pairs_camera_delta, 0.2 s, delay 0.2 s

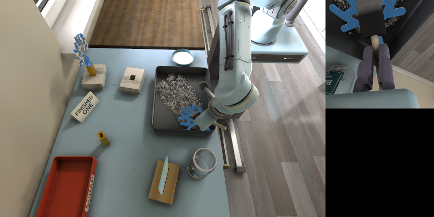R 159 35 615, -12 39 91, 77 -55 33, 9. Base. Camera 614, 1 -51 -86

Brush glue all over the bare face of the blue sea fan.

position x=+9 y=+9 z=-4 rotation rx=-1.1 ry=+0.8 rz=-0.5 grip=-9
